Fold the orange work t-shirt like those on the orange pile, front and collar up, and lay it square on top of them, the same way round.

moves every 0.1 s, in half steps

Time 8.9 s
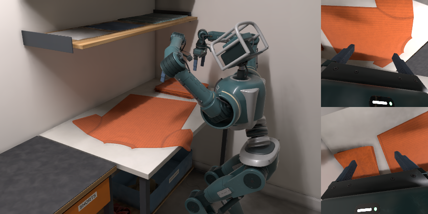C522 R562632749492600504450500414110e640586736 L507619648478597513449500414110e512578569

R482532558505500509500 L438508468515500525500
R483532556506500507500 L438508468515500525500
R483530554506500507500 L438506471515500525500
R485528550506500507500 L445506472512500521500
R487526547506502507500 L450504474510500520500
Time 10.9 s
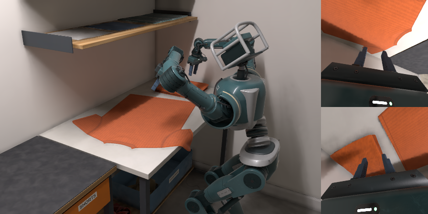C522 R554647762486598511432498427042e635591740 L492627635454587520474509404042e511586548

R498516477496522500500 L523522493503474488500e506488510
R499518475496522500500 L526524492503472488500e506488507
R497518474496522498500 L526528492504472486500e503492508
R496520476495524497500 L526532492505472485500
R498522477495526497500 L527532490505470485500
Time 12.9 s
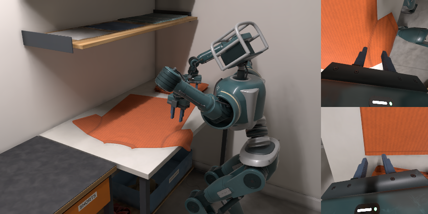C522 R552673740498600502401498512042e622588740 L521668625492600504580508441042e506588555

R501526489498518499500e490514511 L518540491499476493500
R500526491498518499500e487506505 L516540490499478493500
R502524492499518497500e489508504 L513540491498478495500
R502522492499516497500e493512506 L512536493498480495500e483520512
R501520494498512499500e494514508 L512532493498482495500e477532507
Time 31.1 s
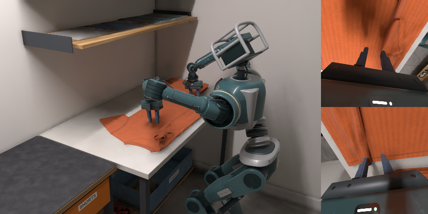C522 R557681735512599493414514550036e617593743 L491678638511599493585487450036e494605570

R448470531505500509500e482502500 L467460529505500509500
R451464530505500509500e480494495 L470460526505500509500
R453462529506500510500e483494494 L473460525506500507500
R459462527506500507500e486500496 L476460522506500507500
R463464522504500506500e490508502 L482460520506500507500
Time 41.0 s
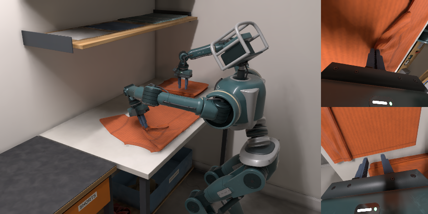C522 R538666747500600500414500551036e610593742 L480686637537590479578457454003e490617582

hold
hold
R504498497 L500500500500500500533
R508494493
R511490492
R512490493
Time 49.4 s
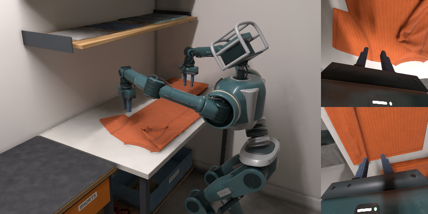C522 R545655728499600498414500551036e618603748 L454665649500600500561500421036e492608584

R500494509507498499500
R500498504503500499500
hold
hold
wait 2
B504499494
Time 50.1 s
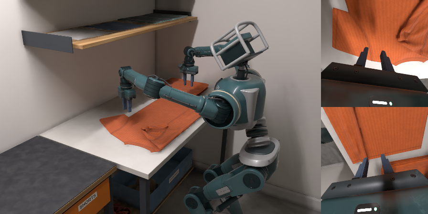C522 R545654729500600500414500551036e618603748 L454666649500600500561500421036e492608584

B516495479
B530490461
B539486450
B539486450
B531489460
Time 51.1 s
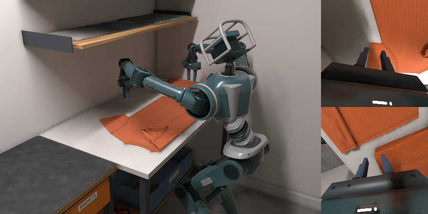C522 R553654755500600500424500565036e628603760 L449666692500600500546500411036e475608621

hold
hold
R483502503500498500494 L490500493500500500494
R468502507 L477502487500498500500
R456504508500496500500 L469504481
R454508509500496500500 L466502479500498500500
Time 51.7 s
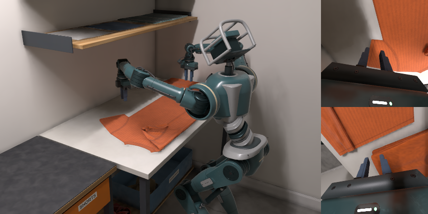C522 R548655755500600500424500565030e622602760 L446666690500600500547500412030e474609620

R448510511500496500500 L464504479500498500500
R446514512500494500500 L465506477500498500500
R443518513502494501500 L463508476500496500500
R443522513502494501500 L461510475
R443526513500494500500 L460514477500498500500
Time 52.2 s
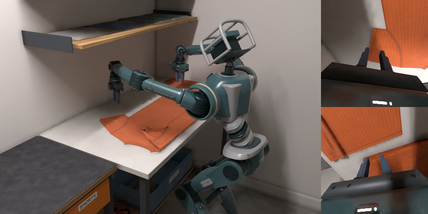C522 R533658758500600500420500561030e607603759 L436667684500600500549500413030e473612618

R444528511500494500500e443510491 L464514479500496500500
R446530512502494501500e446510488 L466516479
R450532512502494501500 L467518480500498500500
R455534512500494500500 L471518482500496500500
R457534511500494500500 L475518484
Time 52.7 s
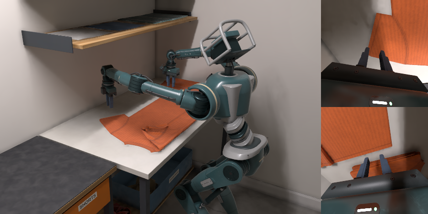C522 R517668762501600500417501555030e592608756 L426672677500600500552500414030e472616618

R462534511501494503500 L478524485
R466536511501494503500 L481528489
R473538510 L485530491
R478538509500498500500 L486532491
R481534509500496500500 L490528493
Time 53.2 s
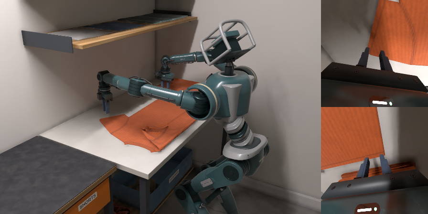C522 R508678765500600500414500552030e582615754 L421680674500600500552500415030e471620618

R486530507 L493524497
R492516503 L495512497
L498504499
hold
R500500500
hold
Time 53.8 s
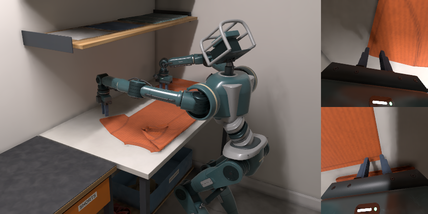C522 R506682765500600500414500551030e580617753 L420683673500600500552500415030e471622618

R499506502 L502506501
R499514502 L500512500
R499520502 L498518499
R500522500 L499522502
R498524499 L499522502
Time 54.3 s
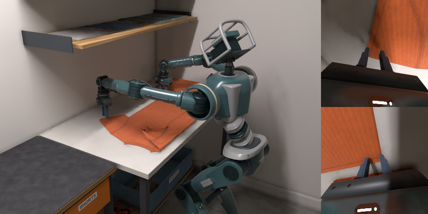C522 R506686766500600500414500551030e579619753 L420687673500600500552500415030e470624618

R497524501 L500522500
R497520501 L500520500
R500516500 L500514500
R500512500 L499506502
L499504502
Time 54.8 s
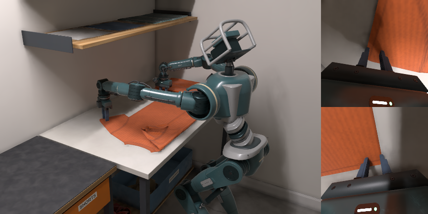C522 R506689766500600500414500551030e579621753 L420691673500600500552500415030e470626619

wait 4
R500508500 L500504500
R500506500
R500504500
hold
hold
hold
R500506500500500500490 L500504500500500500490
R500506500500500500490 L500504500500500500490
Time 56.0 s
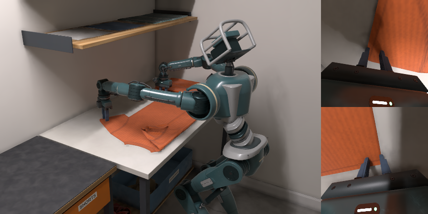C522 R506689766500600500414500551024e579621753 L420691673500600500552500414025e470626619

R500504500500500500490 L497504501500498500490
R500506500500500500490 L497504501498498499490
R500506500500500500490 L500504500498500499492
R500506500500500500494 L500504500500500500495
hold
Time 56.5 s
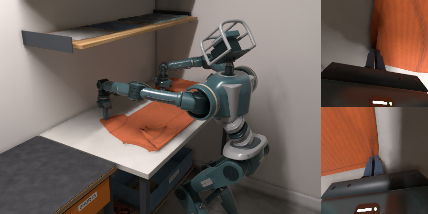C522 R506689766500600500414500551003e579621753 L420691673500600500552500415005e470626619

hold
hold
hold
L500504500500500500490
hold
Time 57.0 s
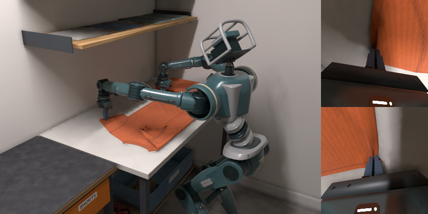C522 R506689766500600500414500551003e579621753 L420691674500600500552500415004e470626619

hold
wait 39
R500496500 L500486500501500503500
R502488501 L503468499502500505500
R503482499502500501500 L504458497504500506500e500464476
R504480497501500503500 L506456496504498506500e501464474
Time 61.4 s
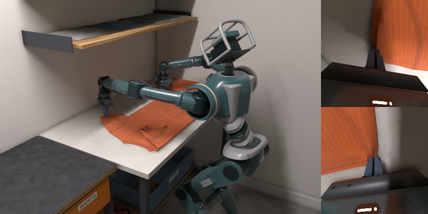C522 R506687766500600500414500551003e579620753 L420687673497600501552503415003e470621615

R504480497501500503500 L510452494504496506500
R505478498501500503500 L515450492506494507500
R509478495 L519446489507492508500
R510478494501500503500 L525444485507492508500
R512476493503500504500 L531446481507490508500
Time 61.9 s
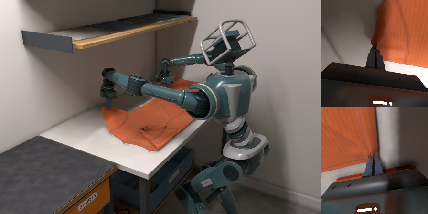C522 R508681765497600501414497551003e583616755 L425671671489599507557512419003e471612603

R515476492 L534446479506486510500
R518478491501500503500e524476505 L541446475509484509500
R520480490501500503500 L549448470509482509500
R522480486501500503500 L556454466507480503500
R523482484503500504500 L561458465507478499500
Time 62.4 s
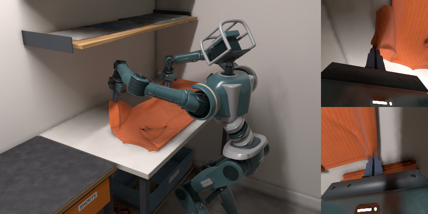C522 R513675762494600503414494551003e591610757 L437657663479597512567523430003e474606586

R526486483 L565464460506478496500e518488447
R528486482501500503500 L569470457504476495500e520490448
R530490483501500503500 L574478455504474495500
R531494481503500504500 L577488454503472493500
R532498480 L575496453500472487500
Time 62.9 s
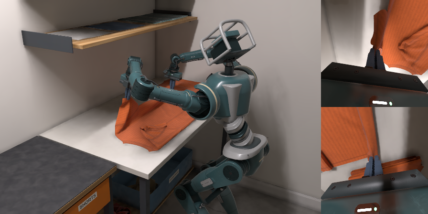C522 R521672757491599505414490551003e600607759 L457650652479597512582524449003e480606571

R531500481501500503500 L575504453495472482500
R530504483501500503500 L574512455492472479500
R530506483501500503500 L573518457492472479500e511506476
R528510482501500503500 L568526459491474481500
R526512483501500503500 L562532463491476481500
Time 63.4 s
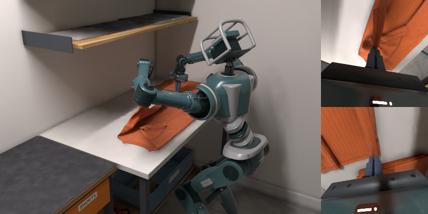C522 R529673752488599507415487550003e609606761 L477653640494600504595507471003e482609564

R522514486503500504500 L556540466491480482500
R519516487 L551542471490482484500
R519518489501500503500 L545544475491484487500
R516520490501500503500 L537548478494484490500
R512520493501500503500e513500501 L531548481495488491500
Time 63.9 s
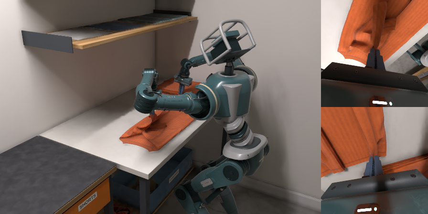C522 R535678749485599509415483550003e614608762 L490665632507600496599493488003e483615559

R510518494501500503500 L526546483494490490500
R509518495 L519546489494492493500
R506518496501500503500 L515546492494494493500
R505516498 L510542494494496493500
R505516498502500501500 L507538494496498494500
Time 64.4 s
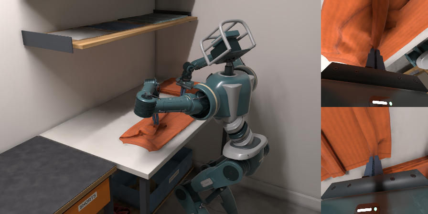C522 R537682748483598510416481550003e616609762 L495677629515598491599485495003e482620559

R503516499502500501500 L505536498498498495500
R501512498 L503532499498498495500
R500508500 L500518500
hold
hold
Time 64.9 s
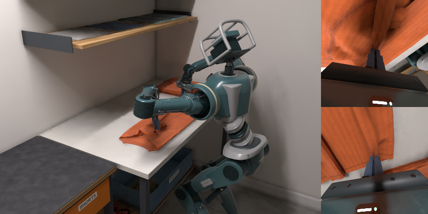C522 R537685747483598510416480550003e616610763 L496684628518598490598482496003e482621559

hold
R501500498496500494500 L505502498498500499500
R504502497493500488500 L511504496
R505504498489500481500 L514506493497500496500
R505504498488500479500 L517506492
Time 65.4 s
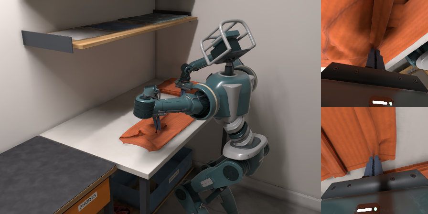C522 R538686747493600504414492551003e613610763 L499684627519597488598480497003e482622560

R505504498487500481500 L516506494499500497500e500514496
R504502497490500484500 L511504494499500497500
R501500498495498491500 L506502496
R501500498
R500500500500500500500
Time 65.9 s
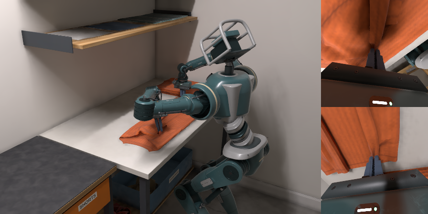C522 R538686747503600498414503551003e608611762 L501685627520597488598479497003e482623559

hold
R500500500
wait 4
R500500500500500500540 L500500500500500500537
R500500500500500500540
R500500500500500500536
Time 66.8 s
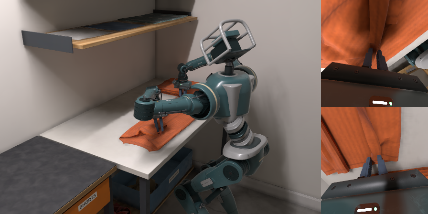C522 R538686746503600498414503551022e608611762 L501685627520597488598479496018e482623559

hold
hold
hold
hold
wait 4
R506502496499500497500 L507502499497500496500
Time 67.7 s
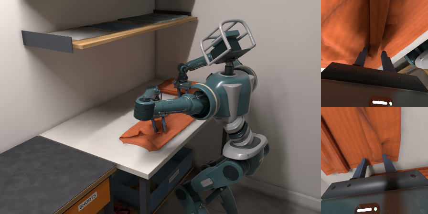C522 R538686746503600498414503551045e608611762 L501685627520597488598479497040e482623559

R518506491 L513504500497500492500
R524508487497500496500 L518504500495500491500
R522504486497500496500 L520502500494500490500
R522502486497500496500 L520500500494500490500
R524502487 L521500499495500491500
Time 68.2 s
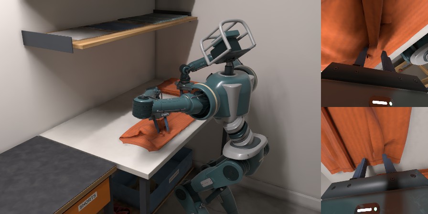C522 R544687743506600496414507550045e611611763 L505686627528594483596471498040e480622562

R525500485499500497500 L522498499495500491500
R525500485e514490498 L524498500495500491500
R521500488499500497500e512492499 L524498500495500491500
R519500489 L522496499495500491500
R516494490 L520494500495500491500
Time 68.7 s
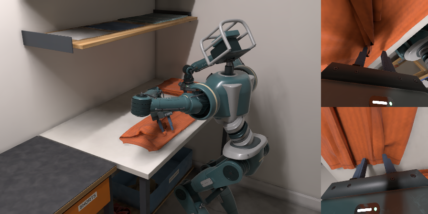C522 R550687740507600496414508550045e615610763 L512685626536591479593463499040e478621565

R515486492 L518490500497502492500
R512478493 L513478500498504495500
R511474492 L511468501498504495500
R505474494 L505468509502506496500
R502474496 L497474521505510503500
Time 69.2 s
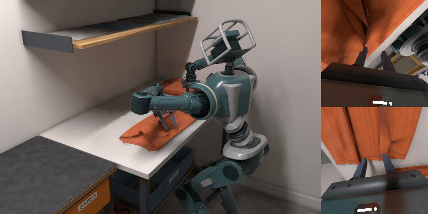C522 R553681738507600496414508550045e618608762 L515679627540589477591458497040e477619567

R501472494501500503500 L493474530510512507500
R501466494 L492468536512514508500
R499460493503500504500 L489464541513516510500
R499458493502500505500 L489462548513518510500
R500456491502500505500e511478490 L489462548513518510500e498462537
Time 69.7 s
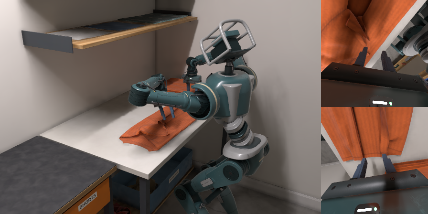C522 R553671736504600498414505550045e621605761 L512670638529594481592467479040e475612576

R500456491503500504500 L489460548515520511500
R500458491503500504500 L489462546515518511500
R500462491 L491464542513516510500
R499466493501500503500 L491468538512514508500
R500472496 L492474532508512506500
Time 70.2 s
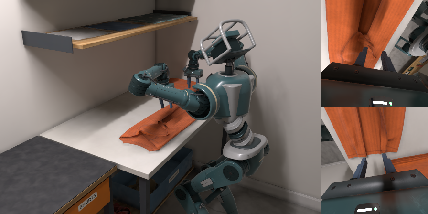C522 R553660734501600500414501550045e623600759 L509660650517598489590480461040e476604584

R500482496 L495486520505508504500
hold
R500500500502500501500
hold
hold
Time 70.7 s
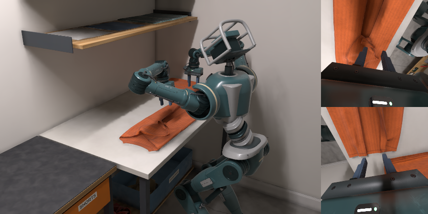C522 R553658733500600500414500550045e624600759 L508658652515598491589483458040e476603586

hold
B498499498
B490494490
B478486479
L504496500 B471481472
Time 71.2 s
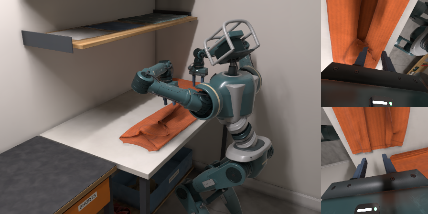C522 R564658734500600500416500554045e633600757 L516658655515598490587482454040e479603589

B473483474
B484490484
hold
R496500500
hold
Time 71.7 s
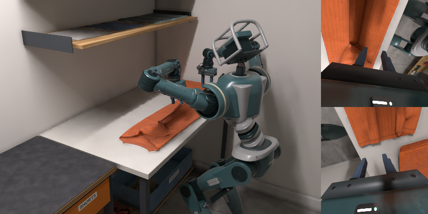C522 R575658734500600500418500557045e648600753 L524658657514598489585482450040e486603594

hold
L500500500
hold
hold
R500500500500502500495 L499500502
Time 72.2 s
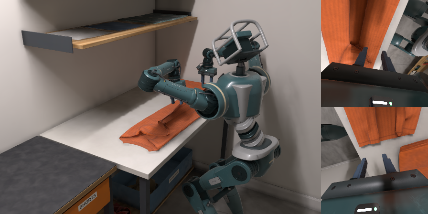C522 R575658734500600500418500558045e648600753 L524658657514598490585482451040e486603594

R501500498500506500500 L499500511500494500500
R499500497500512500500 L501500521499488502500
R500500496500516500500 L502500528501484503500
R500500496500518500500 L503500532501482503500
R499502493500520500500 L502500534501480503500
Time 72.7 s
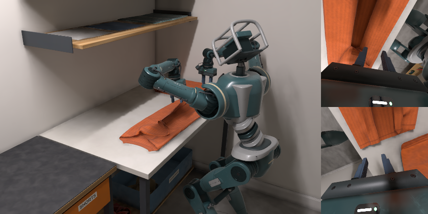C522 R575658733500600500425500567040e647599753 L524658662514599491590484460040e486601599

R499502493500522500500 L503500537501478503500
R501502494500522500500 L505502542500476504500
R501502494500524500500 L505502546500476504500
R499502493500526500500 L506502549501474503500
R500504491500528500500 L505502551501474503500
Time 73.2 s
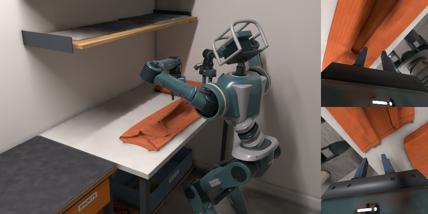C522 R575659731500600500442500582040e647598753 L525658674512599494598487482040e488598609

R502504490500530500500e500488496 L508504554500472504500e517480548
R502506492500530500500e499488493 L508504559500470504500
R502506492500530500500 L509504562502470505500
R501506489500530500500 L510504564502470505500
R502508490500532500500 L511504565500468504500
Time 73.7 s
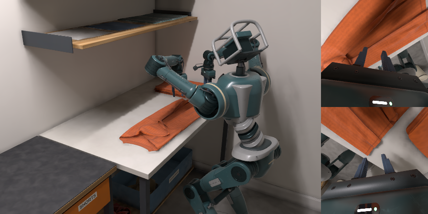C522 R576660728500600500471500596040e646596751 L527660693508600497599492513040e493594624

R502510490500532500500 L511506565500468504500
R502510490500532500500 L511508567500468504500
R502510490500532500500 L512508570502468505500
R502512490500532500500 L512508570502468505500
R502512490500532500500e496488494 L512508570500470504500
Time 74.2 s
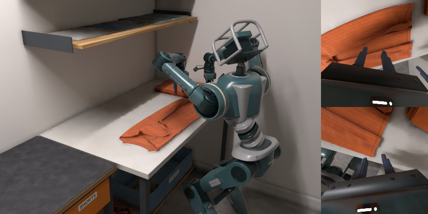C522 R576663725500600500499500600040e646595751 L530662710504600499592497540040e502593641

R502512490500530500500 L512510568500470504500
R502512490500530500500 L511510565502470505500
R502514490500530500500 L511510565503472504500
R502514490500528500500 L511512565501474503500
R502514490500526500500 L515518567501474503500
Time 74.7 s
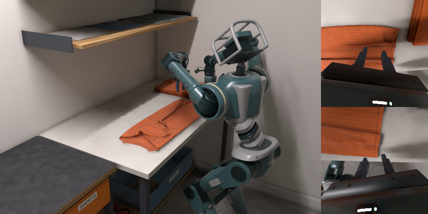C522 R577667722500600500530500595040e644593750 L533665730500600500576500565040e513597657

R503516493500526500500 L517524568502474501500
R503522493500524500500 L519530564500476500500
R503528493500522500500 L517536557500478500500
R503532493500520500500 L514538542502482501500
R504534491500518500500 L509538528502484501500
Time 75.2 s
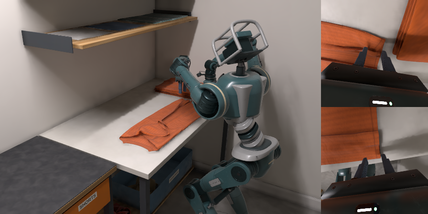C522 R578674721500600500548500588040e642593750 L537673744500600500562500579040e526609670

R503532493500516500500e491522514 L505540518500488500500
R503528495500514500500e493522514 L504540511500494500500
R501516498 L502524505
hold
R500500500
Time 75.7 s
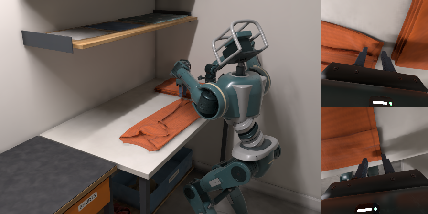C522 R578679719500600500556500583040e640596752 L538681747500600500557500582040e528614673

L500500500500498500500
hold
hold
R500506500 L500506500
R500512500 L499512497
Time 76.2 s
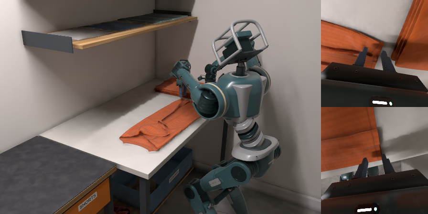C522 R578680720500600500556500583040e640596752 L538681747500600500556500583040e528614673

R499516497 L497518496
R498518495 L495520496
R497520496 L495522496
R499522497e491518509 L495522497
R499522497e494526513 L496522498
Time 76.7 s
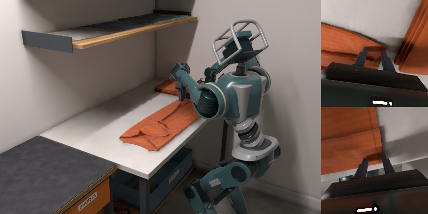C522 R578686719500600500556500583040e637599754 L537687745500600500556500583040e526616673

R499520497e493522510 L497520496
R499516497e493514506 L497518496
R499514497 L496514498
L498508499
R500504500 Le494508499
